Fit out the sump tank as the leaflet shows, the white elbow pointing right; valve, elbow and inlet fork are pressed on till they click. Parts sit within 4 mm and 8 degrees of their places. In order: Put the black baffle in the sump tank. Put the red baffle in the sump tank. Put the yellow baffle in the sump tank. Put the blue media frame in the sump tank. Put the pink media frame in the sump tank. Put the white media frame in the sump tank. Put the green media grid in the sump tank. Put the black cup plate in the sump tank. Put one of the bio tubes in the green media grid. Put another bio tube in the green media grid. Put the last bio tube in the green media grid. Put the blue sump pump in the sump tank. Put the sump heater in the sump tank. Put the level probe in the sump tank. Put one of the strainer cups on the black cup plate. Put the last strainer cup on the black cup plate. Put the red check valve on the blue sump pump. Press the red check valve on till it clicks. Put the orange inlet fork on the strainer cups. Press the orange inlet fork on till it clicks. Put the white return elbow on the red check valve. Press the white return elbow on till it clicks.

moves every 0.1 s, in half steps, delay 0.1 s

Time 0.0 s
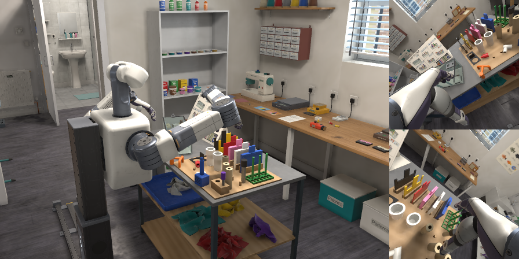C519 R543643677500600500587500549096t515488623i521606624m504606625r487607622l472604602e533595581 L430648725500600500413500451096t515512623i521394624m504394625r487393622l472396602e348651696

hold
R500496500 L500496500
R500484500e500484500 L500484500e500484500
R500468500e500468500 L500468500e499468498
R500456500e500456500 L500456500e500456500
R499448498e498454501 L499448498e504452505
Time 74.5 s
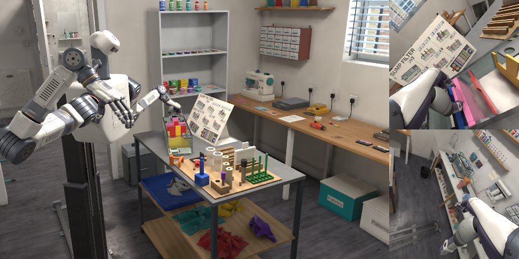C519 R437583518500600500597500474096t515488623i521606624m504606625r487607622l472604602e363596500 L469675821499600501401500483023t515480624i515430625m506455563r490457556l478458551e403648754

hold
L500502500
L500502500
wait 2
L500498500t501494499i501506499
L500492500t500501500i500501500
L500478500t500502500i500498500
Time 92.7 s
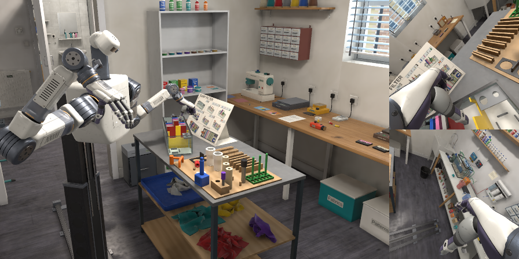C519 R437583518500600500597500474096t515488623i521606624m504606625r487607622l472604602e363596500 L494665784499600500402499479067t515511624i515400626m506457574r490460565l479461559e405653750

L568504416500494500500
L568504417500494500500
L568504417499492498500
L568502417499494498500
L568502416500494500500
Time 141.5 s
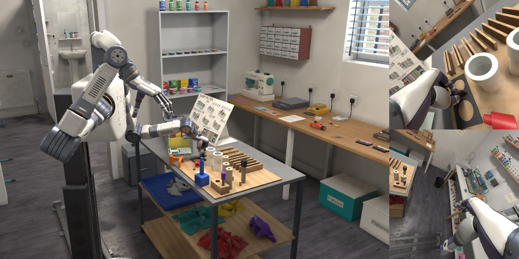C519 R465583539500600500600500500096t515488623i521606624m504606625r487607622l472604602e399596502 L513703735500600500419500441000t515464624i516446625m506457574r490460565l479461559e412670737

L500474500m500500497r500500497l501500497e504494511
L501452502m500500497r500500497
L501434502m500500497r500500497l501499498
L500418500m500500497r500500497l500500498
L499406498
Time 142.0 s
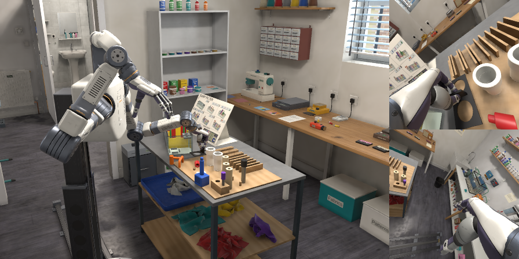C519 R465583539500600500600500500096t515488623i521606624m504606625r487607622l472604602e399596502 L513691735500600500419500441000t515463624i517447626m506456569r490460561l479460555e414668739

L500396500t502490497m500500497r500499497l500500498
L501394502
L495398512498502501500m500500497e545472523
L488408529r499499498l500499499e531468532
L478432551500504500500
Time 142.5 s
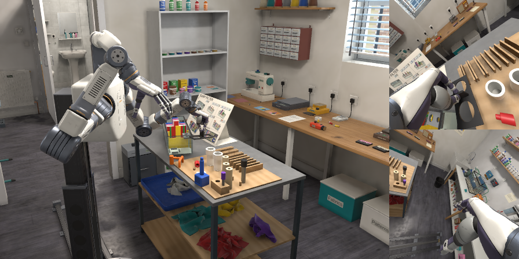C519 R465584539500600500600500500096t515488623i521606624m504606625r487607622l472604602e399596502 L512666736501600500419500442000t514463624i517447625m506456565r490459558l479460552e426663744

L471452572500506500500m500499498r500499499l500499499
L463480587500508500500
L460492597500508500500t503489496r500498499l500499499
L456498600500508500500
L458500599502510499500
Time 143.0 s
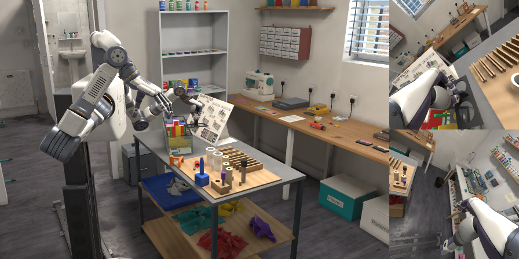C519 R465583539500600500600500500096t515488623i521606624m504606625r487607622l472604602e399596502 L503655759501600499415500447000t515463624i517447625m506455563r490457556l478459551e418657754

L458502599502510499500
L458500599502508499500
L458500597502508499500
L458500597500508500500
L458500599500508500500
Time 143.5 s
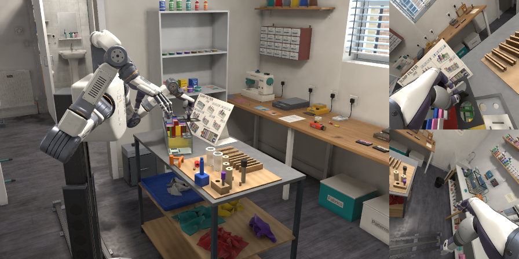C519 R465583539500600500600500500096t515488623i521606624m504606625r487607622l472604602e399596502 L491655786501600500411501455000t515463624i517447625m506455563r490457556l478458550e404654760

L458500599502508499500
L458500599502508499500
L458502599500508500500
L458500599500508500500
L458500597502508499500
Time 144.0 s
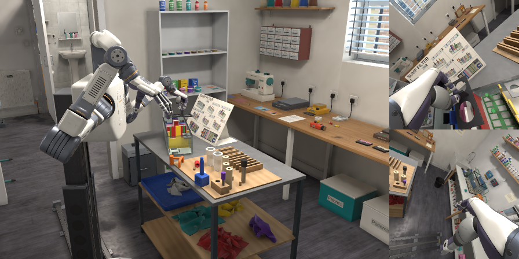C519 R465583539500600500600500500096t515488623i521606624m504606625r487607622l472604602e399596502 L480655813502600499407501462000t515463624i517447625m506455563r490457556l478458550e399649765

L458500599502508499500
L460502597502508499500
L463510589502508499500
L466520578502508499500
L475534558
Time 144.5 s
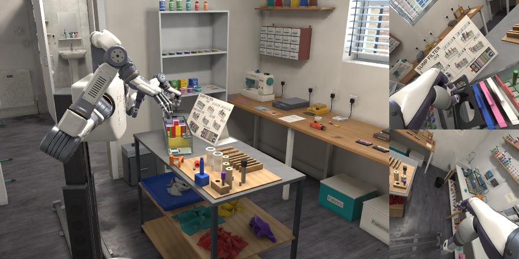C519 R465583539500600500600500500096t515488623i521606624m504606625r487607622l472604602e399596502 L469657839502600500405502470000t515463624i517447625m506455563r490457556l478458550e400639772

L484546541502502499500
L492550519
L496546508
L499536503
L500524500
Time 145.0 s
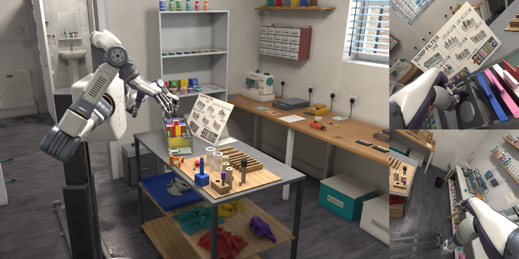C519 R465583539500600500600500500096t515488623i521606624m504606625r487607622l472604602e399596502 L465669847503600500404503472000t515463624i517447625m506455563r490457556l478458550e402636774

L500512500
hold
hold
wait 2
L499498498498502501500
L499496498
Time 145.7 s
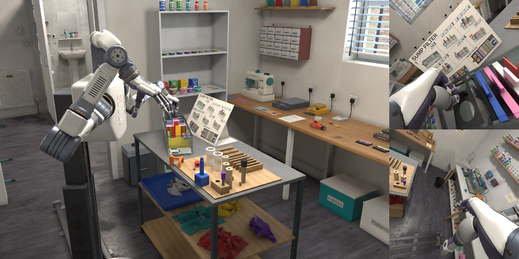C519 R465583539500600500600500500096t515488623i521606624m504606625r487607622l472604602e399596502 L465671847503600500404503472000t515463624i517447625m506455563r490457556l478458550e402638773

L497496499499500498500
L497500499499500496500
L497502497499502496500
L497502497
L496504499499500498500
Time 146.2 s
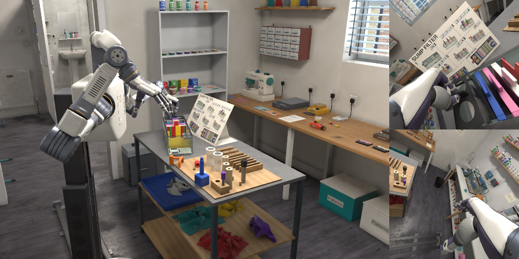C519 R465583539500600500600500500096t515488623i521606624m504606625r487607622l472604602e399596502 L465671847505600499404505473000t515463624i517447625m506455563r490457556l478458550e402638773

L494504500
L495506497
L497506499501500502500
L500506500
L503506501499500503500
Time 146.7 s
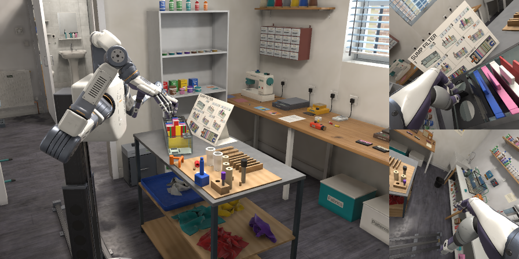C519 R465583539500600500600500500096t515488623i521606624m504606625r487607622l472604602e399596502 L464672846505600499404505473000t515463624i517447625m506455563r490457556l478458550e401639772

L503508501499500503500
L503508501
L500508500
L500508500t503490497i501510496
L500510500501500502500
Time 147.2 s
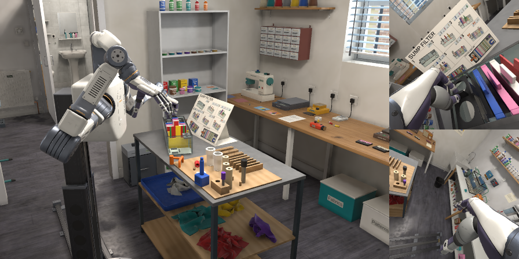C519 R465583539500600500600500500096t515488623i521606624m504606625r487607622l472604602e399596502 L464675847504600499404503473000t515463624i517447625m506455563r490457556l478458550e402639772

L500510500
L500510500
L502510499
L502506499
L500502500
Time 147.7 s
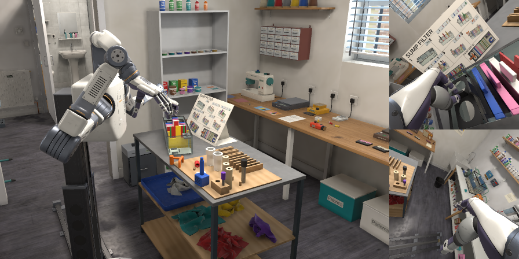C519 R465583539500600500600500500096t515488623i521606624m504606625r487607622l472604602e399596502 L464677847503600499404503473000t515463624i516447625m506455563r490457556l478458550e402639772

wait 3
L500498500t502492497i501507497
L500492500t501497499i500502499
L500478500t500501500i500499500
L500462500t500503500i500497500
L501440497t500505500i499495500
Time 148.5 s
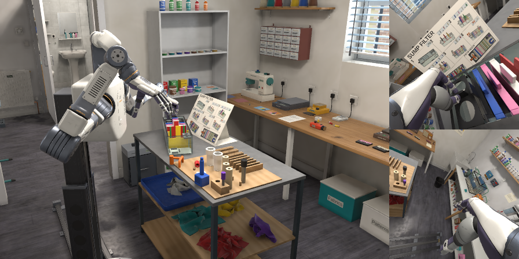C519 R465583539500600500600500500096t515488623i521606624m504606625r487607622l472604602e399596502 L464674847503600499404502473000t515465624i516446625m506455563r490457556l478458550e402639772

L505428488500502500500t500517500i498480500m500501505r500502504l501502502
L517446455502508499500t500524500i499473500m500501504l500502505
L531476421502512499500t500518500m500501508r500502507l500501504
L538496402502514499500i500490500m500500506r500500504l500501506
L540504395504516499500m500500506r500500502
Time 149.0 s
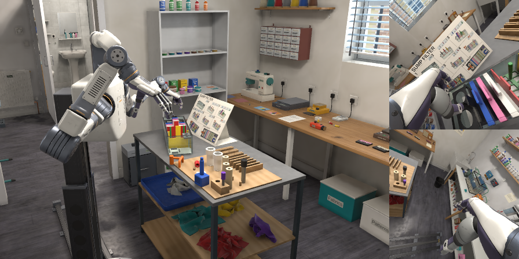C519 R465583539500600500600500500096t515488623i521606624m504606625r487607622l472604602e399596502 L469661835503600501402503479035t515487624i515419625m506457569r490459562l478460555e399640771

L540510395504516499500r500500502l501500504
L540510395502516499500m500500502
L541508397502516499500r500500502
L542508394502516499500r500500502
L541508397504516499500
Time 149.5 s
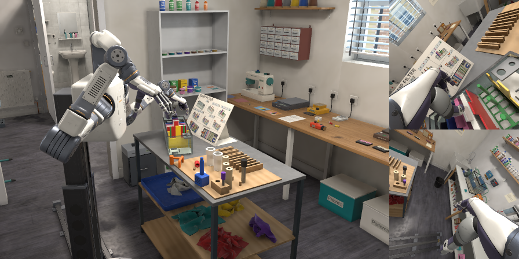C519 R465583539500600500600500500096t515488623i521606624m504606625r487607622l472604602e399596502 L479663809504600504400504492037t515489624i515418626m506457574r490459564l479461560e396652762

L541508397504516499500r500501501
L539508397502516499500
L539508397502516499500
L541506399504516499500
L541506399504516499500
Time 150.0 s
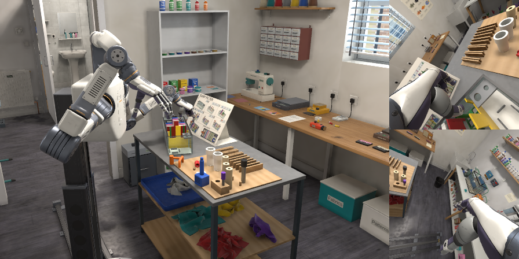C519 R465583539500600500600500500096t515488623i521606624m504606625r487607622l472604602e399596502 L490665781505600507400504507037t515489624i515418626m506457574r490460566l479461560e397657756

L539506397502516499500
L539506397502514499500
L539508397504514499500e536516480
L541508397504516499500
L541506397504516499500
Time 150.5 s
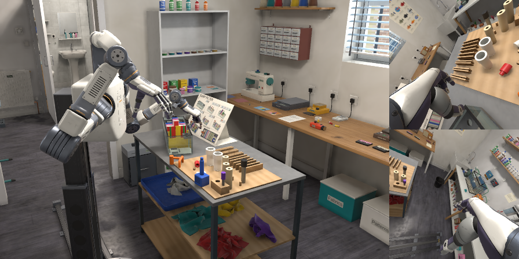C519 R465583539500600500600500500096t515488623i521606624m504606625r487607622l472604602e399596502 L501667753507599510402504521037t515489624i515418626m506457574r490460566l479461560e405661753

L541506397504516499500
L539508399504516499500
L539506397501516497500e553514462
L539506397501516497500e555516455
L541506397504516499500e559512454
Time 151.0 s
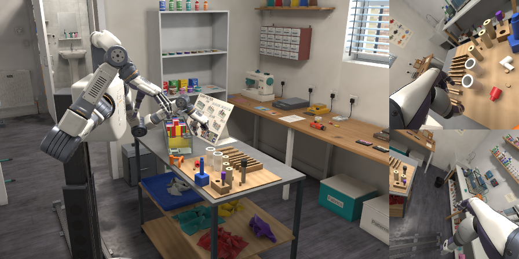C519 R465583539500600500600500500096t515488623i521606624m504606625r487607622l472604602e399596502 L513669722510599513407504538037t515489624i515418626m506457574r490460566l479461560e418664746

L541508399504514499500
L539508397504514499500
L539506397504516499500
L539506397504516499500
L541506397504516499500
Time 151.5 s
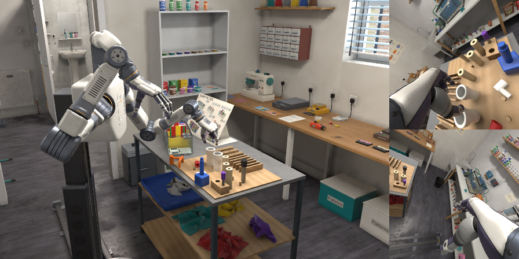C519 R465583539500600500600500500096t515488623i521606624m504606625r487607622l472604602e399596502 L524671693512598515414503551037t515489624i515418626m506457574r490460566l479461560e434666732

L539506397504516499500
L539506397502516499500
L540506395502516499500e553482448
L540506395503516497500e560464470
L537506400503514497500e565450486
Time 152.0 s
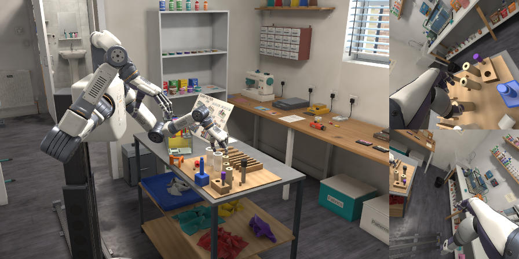C519 R465584539500600500600500500096t515488623i521606624m504606625r487607622l472604602e399596502 L535673665515597517423501563037t515489624i515418626m506457574r490460566l479461560e450663717

L535508407504514499500e567444487
L533512418502512499500e555452476
L522522445500508500500e528478474
L510530472e505498484
L503522491499502498500e496506495
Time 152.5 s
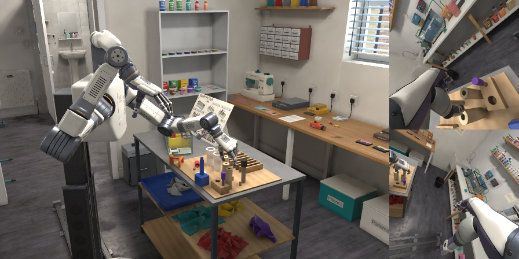C519 R465584538500600500600500500096t515488623i521606624m504606625r487607622l472604602e399596502 L544677644517597519430499571037t515489624i515418626m506457574r490460566l479461560e464651711

hold
hold
hold
hold
L500518500t500495500i500505500
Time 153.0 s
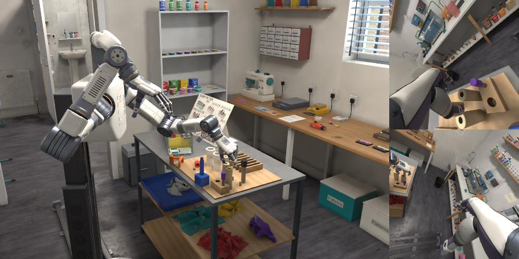C519 R465583539500600500600500500096t515488623i521606624m504606625r487607622l472604602e399596502 L544678643518597518430500571037t515489624i515418626m506457574r490460566l479461560e464651710

L499536503
L499538503t500495500i500505500
L501526502t500496500i500506500
L500514500t500496500i500506500
Li500506500
